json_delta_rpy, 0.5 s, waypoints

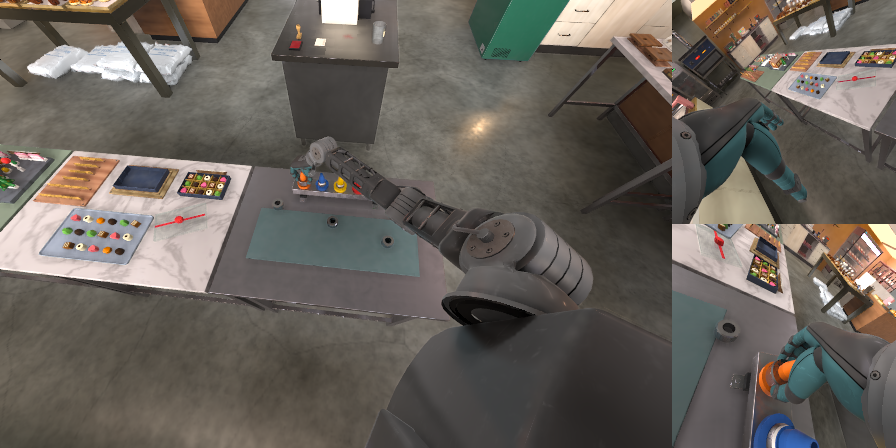R 617 -511 79, -1 0 -100, 100 3 -1, 37, tips 15 20 124, 24 71 125, 6 73 125, -10 41 62. L 552 292 437, 0 0 -100, -100 0 0, 96, tips 15 12 123, 21 -106 124, 4 -106 125, -13 -107 122. Base. Head -60 62. Camera 192 -56 819, 24 -41 -88, -86 -50 0

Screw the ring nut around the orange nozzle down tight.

{"right": {"position": {"x": 1.2, "y": -0.8, "z": 0.0}, "rotation": {"roll": -0.1, "pitch": -0.3, "yaw": -50.4}, "grip": 0.24, "thumb": {"thumb_x": 2.7, "thumb_y": 29.2, "thumb_z": -8.8}, "index": {"index_x": -1.9, "index_y": -13.9, "index_z": -3.5}, "middle": {"middle_x": -0.3, "middle_y": -14.9, "middle_z": -5.0}, "ring": {"ring_x": 0.0, "ring_y": 0.0, "ring_z": -3.6}}, "left": {"position": {"x": 0.4, "y": 0.0, "z": 0.2}}, "base": {"forward": 0.0, "left": -0.1, "turn_left": 0.0}, "head": {"pan": 0.1, "tilt": 0.0}}
